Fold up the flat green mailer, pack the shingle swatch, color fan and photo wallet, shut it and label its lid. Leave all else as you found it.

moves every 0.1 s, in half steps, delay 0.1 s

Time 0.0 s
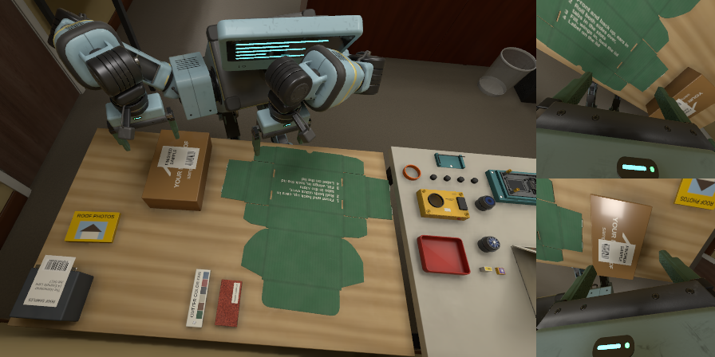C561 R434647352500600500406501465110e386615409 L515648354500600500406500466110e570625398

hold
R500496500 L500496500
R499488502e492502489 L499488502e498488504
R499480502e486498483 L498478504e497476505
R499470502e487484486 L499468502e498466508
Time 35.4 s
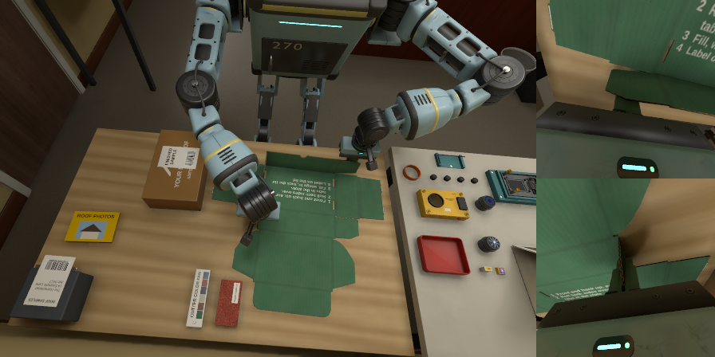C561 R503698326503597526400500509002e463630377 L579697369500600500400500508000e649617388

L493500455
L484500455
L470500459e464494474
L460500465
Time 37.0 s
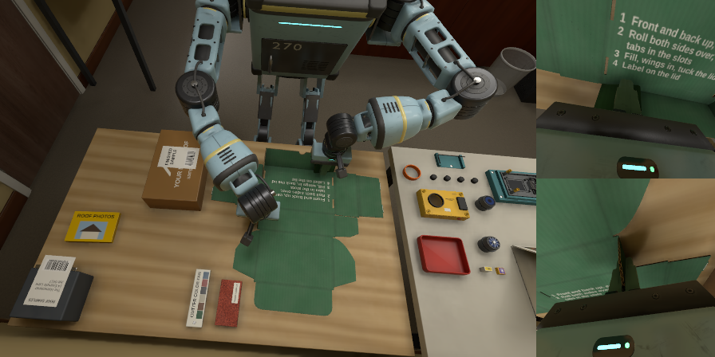C561 R503698326502597526400500508002e463630377 L555695363500600500400500508000e627617376

L500500500
hold
hold
hold
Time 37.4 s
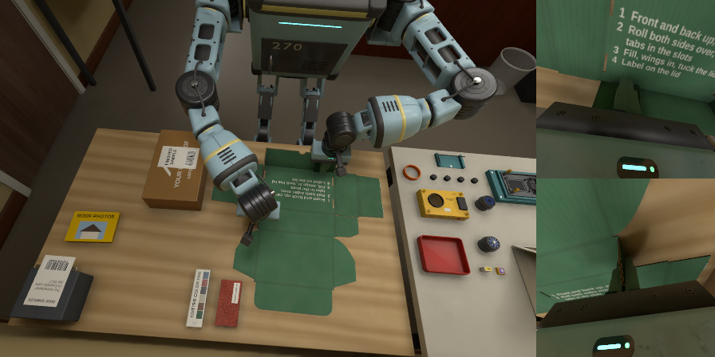C561 R503698326502597526400500508002e463630377 L555694363500600500400500508000e627617376

hold
L501500494
L509494464
L519490428
L538488402e504488502
L557488392
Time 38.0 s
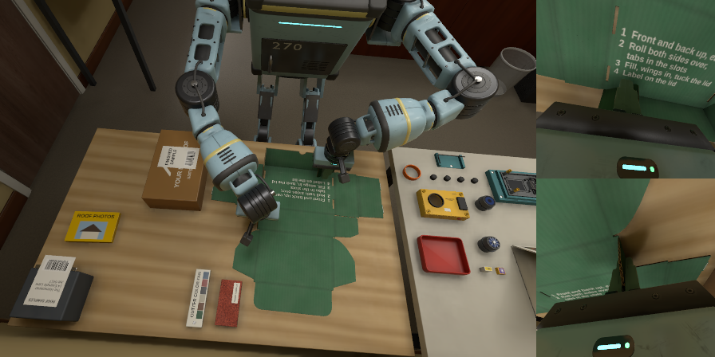C561 R503698326502597526400500509002e463630377 L557693356500600500400500508000e628617376

L574490394
L587498404
L591502409
L585510416
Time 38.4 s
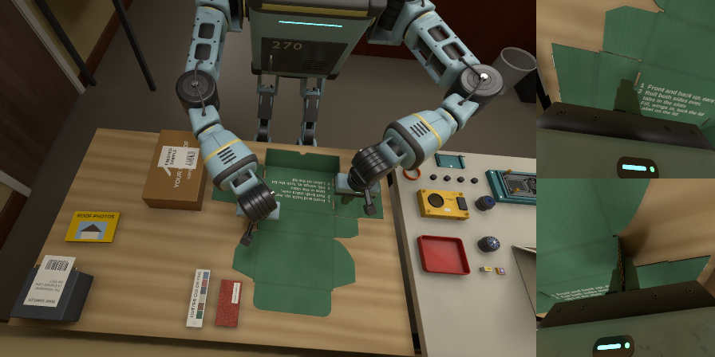C561 R503698326502597526400500509002e463629377 L572691333500600501400500508000e631616377

L562528441498500499500
L535544465
L515542485
L504530497
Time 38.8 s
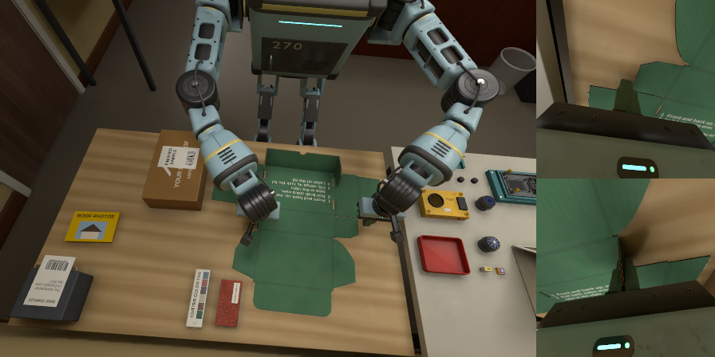C561 R503698326502597526400500509002e463629377 L585697319500600501400500508000e630620377

L500516500
hold
hold
hold
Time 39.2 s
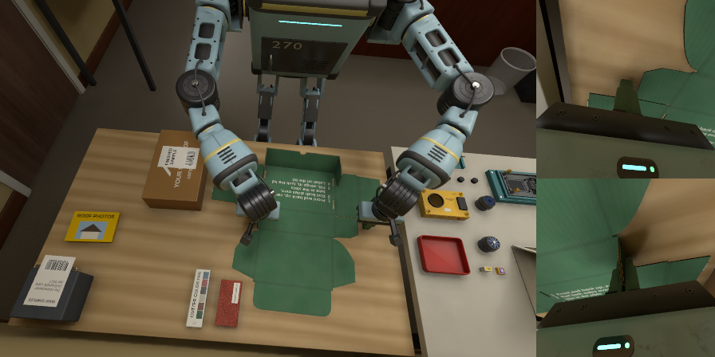C561 R503698326503597526400500509002e463629377 L586700319500600500400500508000e630622377

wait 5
L486506497500502500500
L473502495
R499500497 L468502496
R499500497 L478502499500502500500
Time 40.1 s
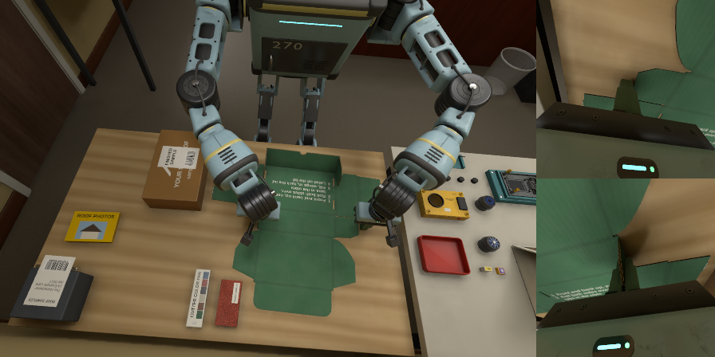C561 R503698326502597526400500509002e463629377 L584700318500600500400500509000e628622376

L486500501
L487496502
L488490500
L488482500
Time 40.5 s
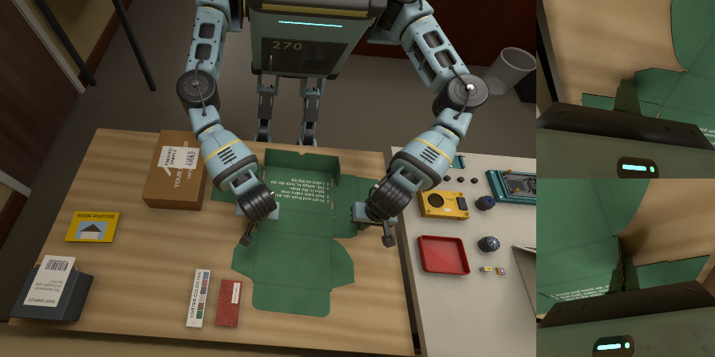C561 R502698326501597526400499509002e463629377 L582700318501600500400501510000e626622376

L486476501
L483472502
L477468504
L473466503
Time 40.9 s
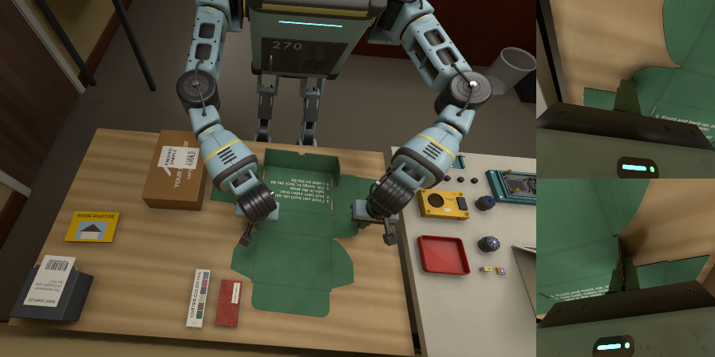C561 R502698326501597526400499509002e464629377 L581695318501600500400501509000e626620375

L465468506
L459472505e485480494
L449478506
L443486508
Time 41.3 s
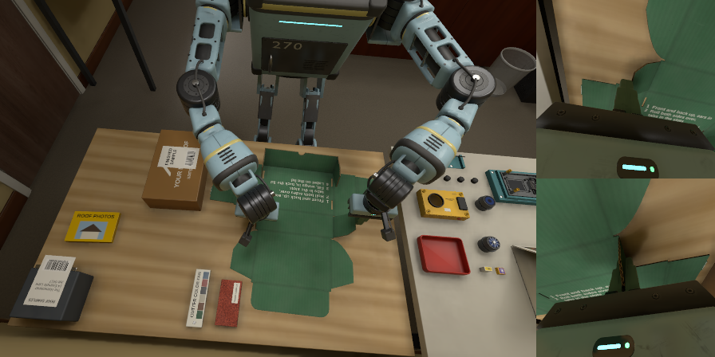C561 R502698326501597526400498509002e464629377 L575687318501600500400501509000e624616375

L439500508
L448502503
L450512504
L452524504
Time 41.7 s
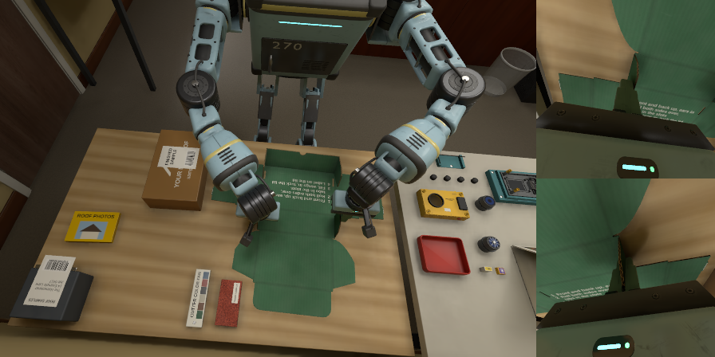C561 R503698326502597526400500509002e463629377 L564686319500600500400500510000e617615372

L459536505
L469540503
L480538503
L488532500
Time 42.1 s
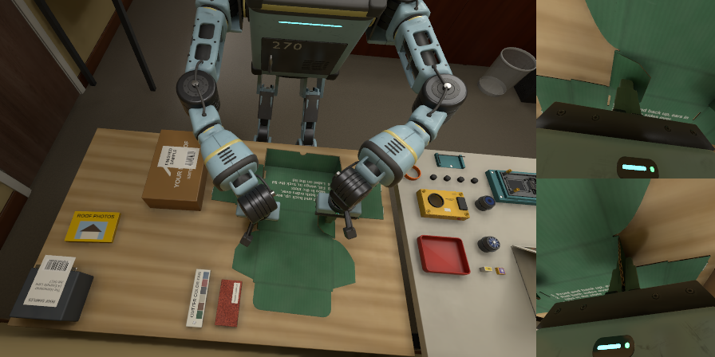C561 R503698326502597526400500509002e464629377 L555693320500600500400500510000e609619371

L493528501
L496520500
hold
L500508500
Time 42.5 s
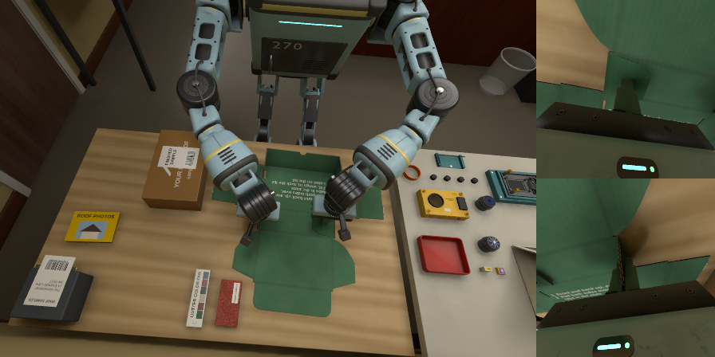C561 R503698326503597526400500509002e464629377 L554698321500600500400500510000e607622371

hold
L500506500
L503494499
L509480500
L523458504
L535442508
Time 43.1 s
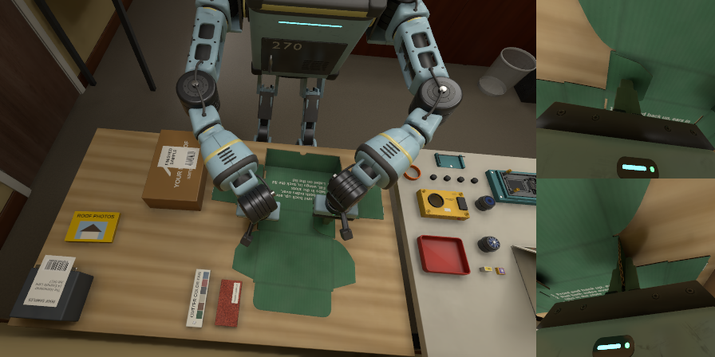C561 R503698326503597526400500509002e463629377 L554696321500600500400500510000e608621371

L534430516502500501500
L525426521507500499500
L519440515520500497500
L513460505530500496540
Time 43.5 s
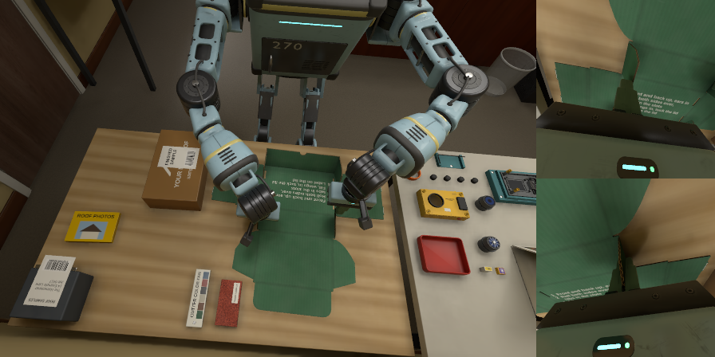C561 R503698326502597526400500509002e464629377 L561682324500600502400500510000e617613373

L506480501522500498540
L502494501509500500540
L502500501502500501537
hold
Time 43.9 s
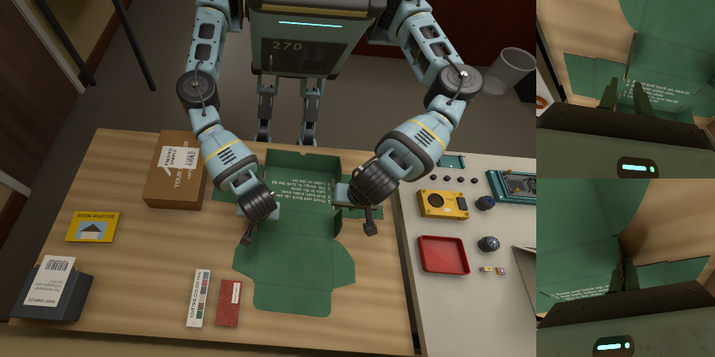C561 R503698326503597526400500509002e463629377 L563676324502599516400500510027e613612372

hold
hold
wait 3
R500498500493500501500
R499496502487500502500
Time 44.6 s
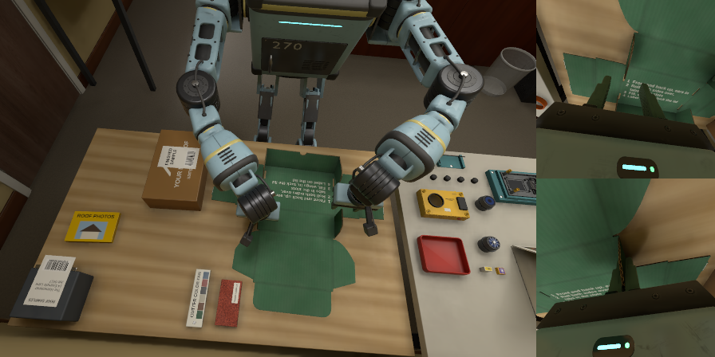C561 R503698326503597526400500509002e464629377 L563676324501599516400500510050e613612372

R499494502478500502500
R501494503470500502500
R500492504464500503500
R499492506460500503500
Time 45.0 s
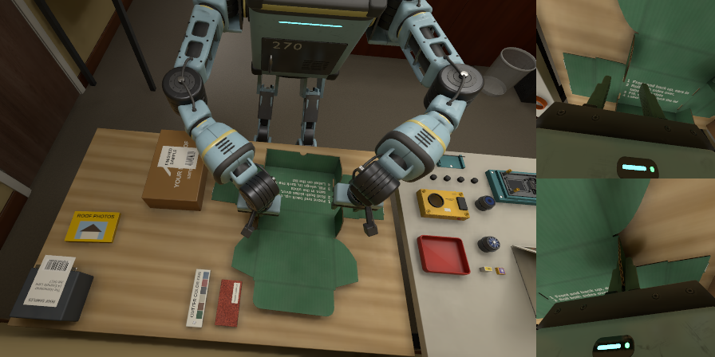C561 R503698326501599514400500509002e454628378 L563676324501599516400500510050e613612372

R499492506455498503500
R500494509455498503500
R500494509455500503500
R500494509457500504500e469492510 L500502500
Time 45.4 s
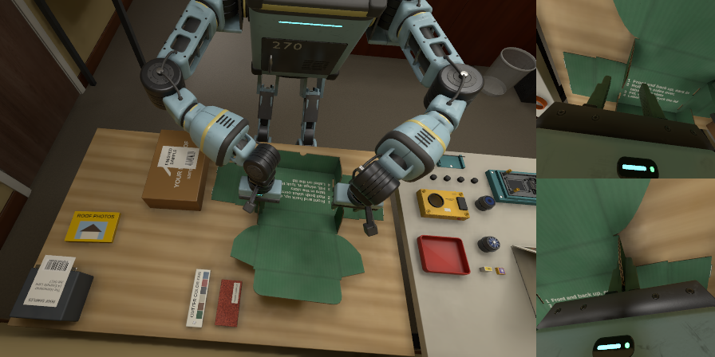C561 R503695328498598479400500509002e441625382 L563676324501599516400500510050e613612372

R501496507461500504500 L501518503e500500500
R502496505467500502500 L501534507e502506501
R501498503481500501500 L500544509e502520501
R499500502493500501500 L501552507
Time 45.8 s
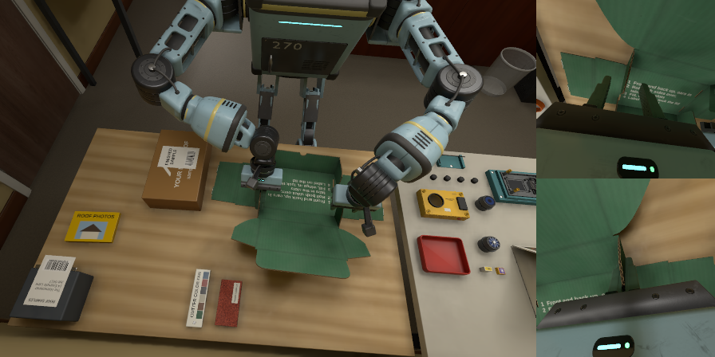C561 R503694330496589455400500509002e437625384 L563679325501599516400500510050e614613372

R500500500 L501548507
L501540507500500500460
L500524504500500500460
L499508502500500500460
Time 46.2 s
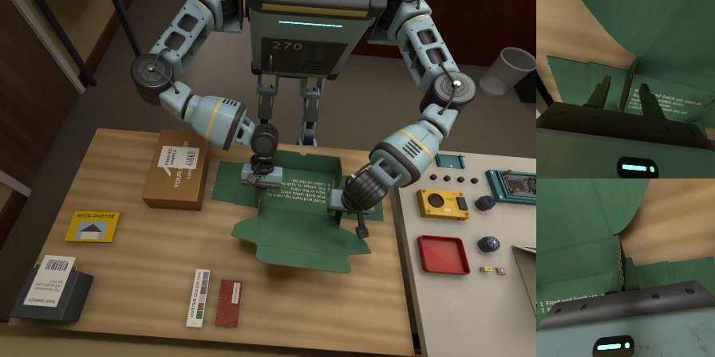C561 R503694330496587451400500509002e436625384 L563689327501599517400500510050e614618372

L500500500500500500468
hold
hold
R498502499497500501528
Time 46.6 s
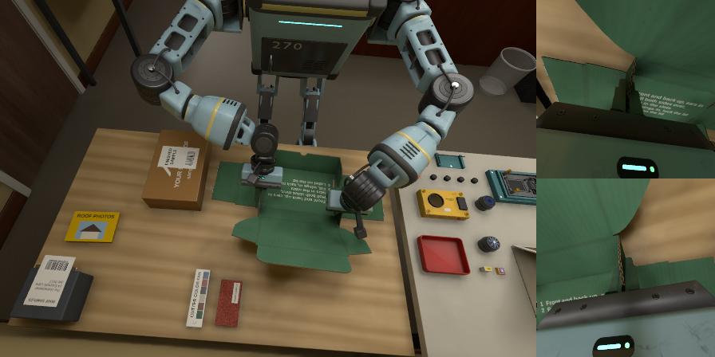C561 R504694330496587451400500509002e436625384 L563691327501599517401500510002e613619372

hold
hold
R500498500500500500500
hold
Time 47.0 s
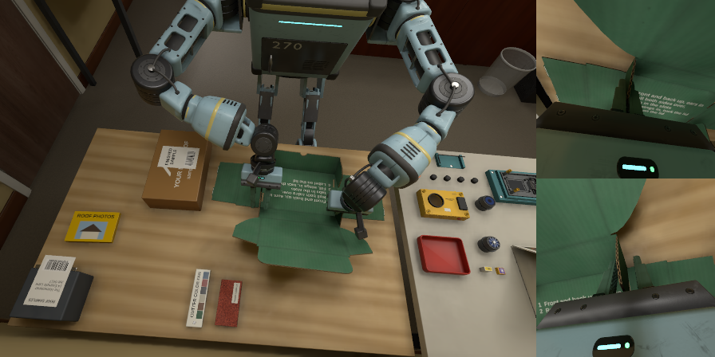C561 R503694330496586450400500509028e436625384 L563691327501599517400500510002e613619372

hold
hold
hold
R503492524500500500526 L500500500491500500500
R504484550 L501502503484500500500
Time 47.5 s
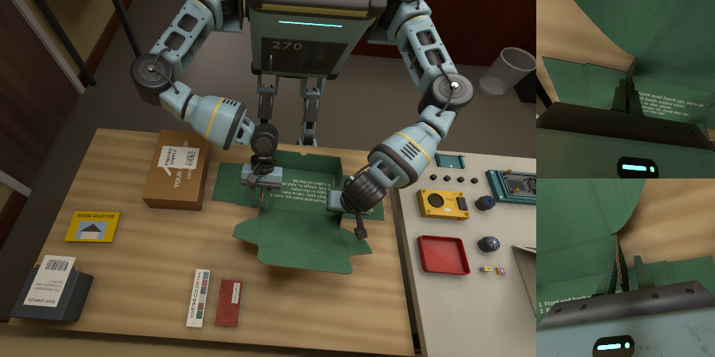C561 R503694330496587450400500509030e436625384 L563691327501598517400500510002e613619372

R506490572502500501500 L502502505474500502500
R505504583 L501502510467500502500
R504522575 L501504510460500503500
R503534557 L500508512455500503500
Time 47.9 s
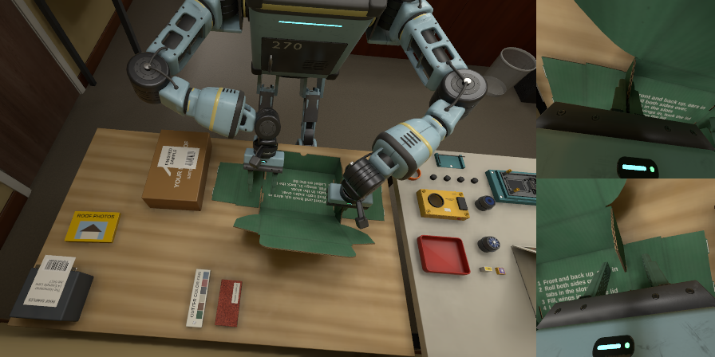C561 R505692344496587451400500508056e433625386 L563691328500600500400500509002e622616374

R502530517 L500508512454502505500
R499520481 L500510512454502505500
R499516468 L501510510457500504500
R499518472 L500510509462500502500
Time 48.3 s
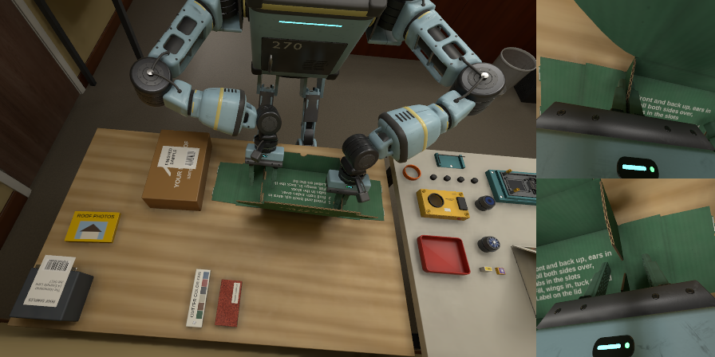C561 R505698349496587451400500509056e434629386 L564693331497594467400500510002e632615377

R498514483 L499510506467500502500
L500510504471500503500e509518505
L501510503478500502500
R499504502 L501510503484500500500
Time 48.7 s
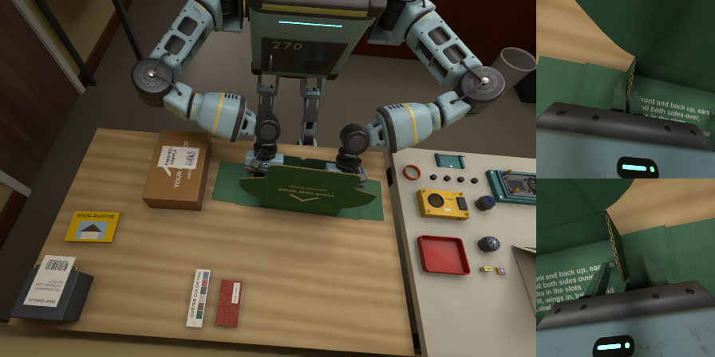C561 R505700345496587452400500509056e434629386 L564694333495582443400500509002e635619379

L500510500488500500500
hold
hold
L502512501496500500500
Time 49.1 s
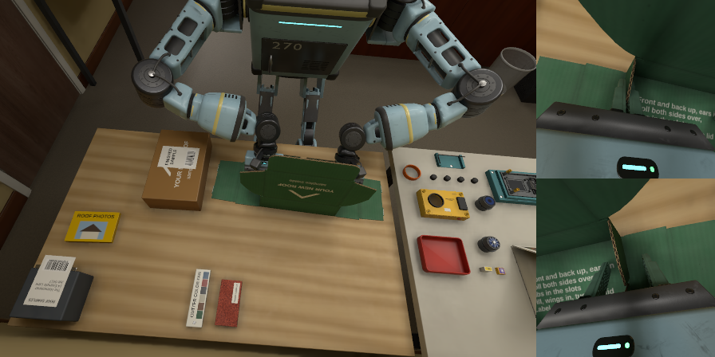C561 R505700345496587451400500509056e434630386 L564695333494577437400500510002e636621380

hold
hold
R500506500 L501504498503500499500
R500506500500500500460 L499498497509500500500
R500506500500500500460
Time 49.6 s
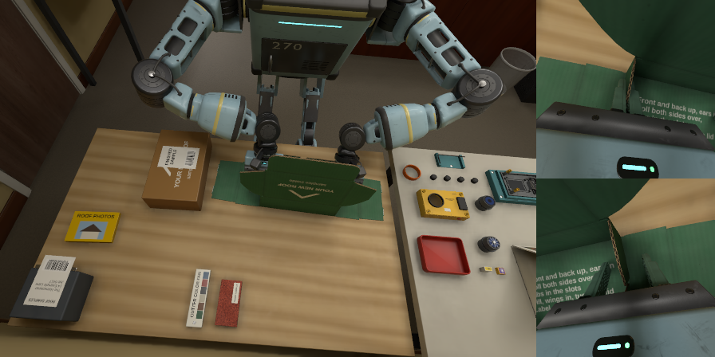C561 R505700345496587451400500509056e434630386 L564695333494577437400500510002e636621380

R500506500500500500460 L498498499503500499500
R502508501499500497460
R504506500499498497471
L499500497
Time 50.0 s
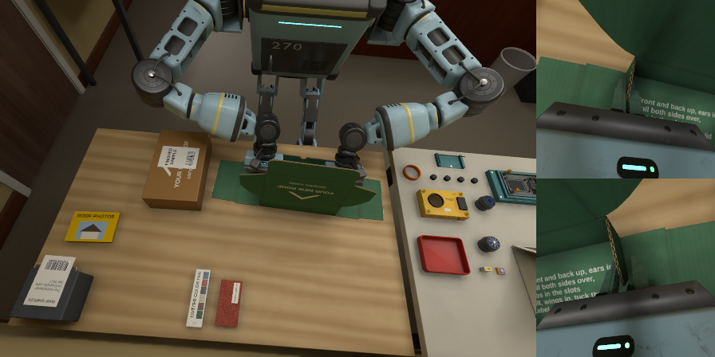C561 R505700345495587451400500509014e434630386 L564694333494580440400500509002e635620379

hold
hold
L501500498500500500528
hold
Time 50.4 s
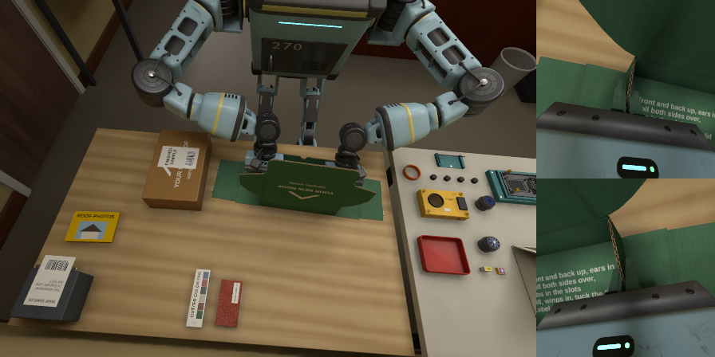C561 R505700345496587451400500508002e434629386 L563694333494580440400500510002e635620379

hold
hold
R500508500 L500498500
R500510500 L502488505
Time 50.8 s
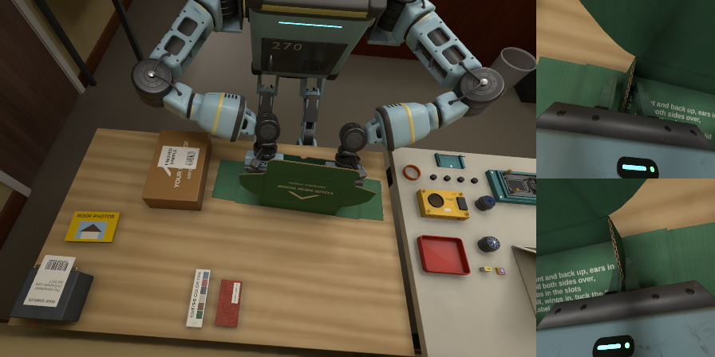C561 R505700345496587451400500508002e434629386 L564694333494580440400500510030e636620379

R501514498 L502472513
L501454523
R500510500 L503440531
L509432534506500501500
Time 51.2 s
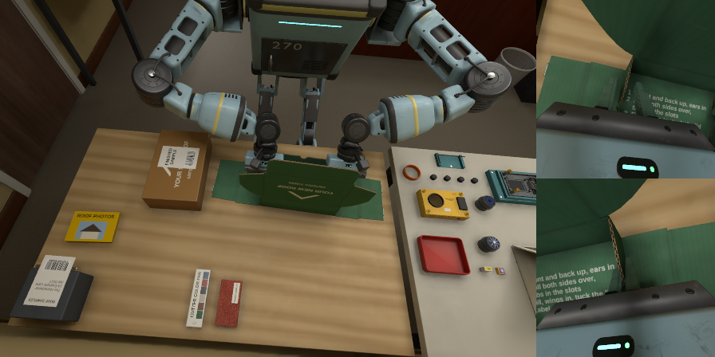C561 R505700345496587451400500508002e434630386 L564686337494580440400500510030e637616380

R500508500 L518432535514500499500
R500506500 L529456525527498497500
R498504499 L541482513541498495500
R494502499 L545498504548500496500e519474515
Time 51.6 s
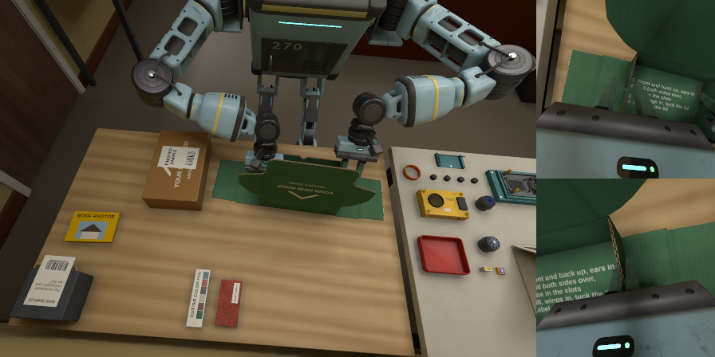C561 R505700345496587451400500508002e434630386 L569675344496588452400500509030e643607383

R489502499e492494502 L547502501548500496470e511480513
R487502500 L555506500546500495500
R487504500 L565508497543500496500
R493508501 L578518495536500497500
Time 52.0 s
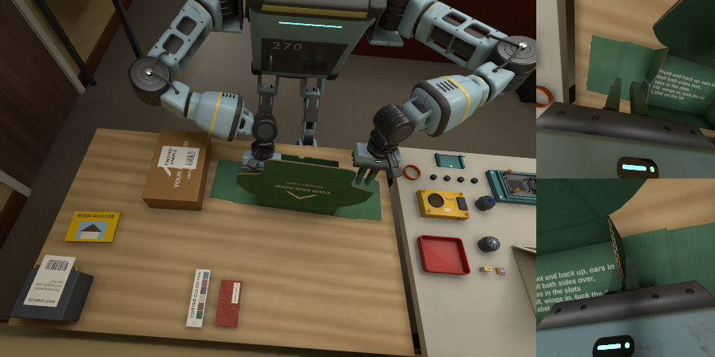C561 R503700345496587451400500508002e433629386 L578675344498598481400500510016e647603386

R496514500 L584522491522500498500
L579532489510500499500
L568542489
L550552488e514518512
